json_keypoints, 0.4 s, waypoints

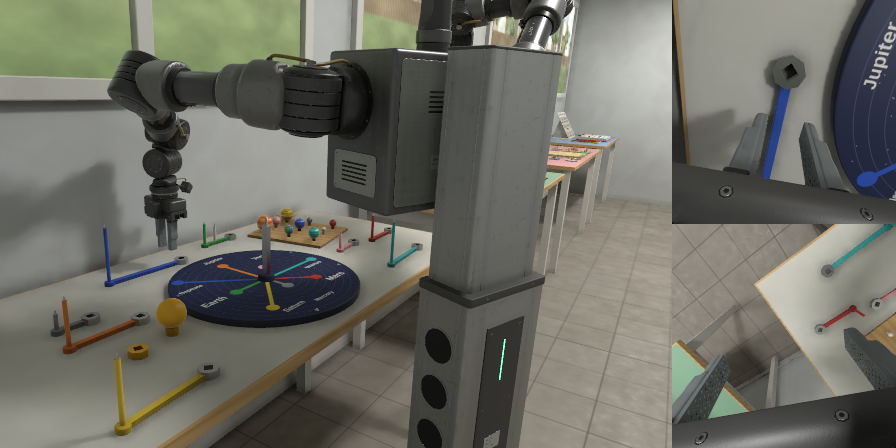R 409 -483 398, 0 0 -100, 0 100 0, 110. L 600 333 65, 0 0 -100, -95 -30 1, 32. Base. Camera -658 741 469, 77 -58 -26, -59 -81 3
{"right": {"points": [409.4, -482.5, 518.1, 409.4, -547.6, 398.2, 409.4, -417.6, 398.1]}, "left": {"points": [600.5, 333.2, 184.8, 575.2, 325.0, 64.9, 624.8, 340.6, 64.7]}, "base": [0.0, 0.0, 0.000]}

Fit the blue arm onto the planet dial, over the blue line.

{"right": {"points": [408.7, -483.6, 517.9, 408.7, -548.6, 397.9, 408.7, -418.6, 397.9]}, "left": {"points": [603.8, 333.3, 134.1, 579.2, 324.7, 14.2, 628.4, 341.6, 14.1]}}
